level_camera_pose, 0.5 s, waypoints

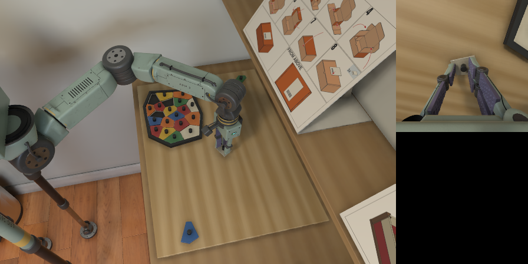R 89 818 562, 0 100 0, -44 0 90, 26. Base. Camera 859, 0 80 61, 100 0 0
R522704391500600500456500590026 B500500500

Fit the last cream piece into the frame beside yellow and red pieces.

R522705391500600500456500590008
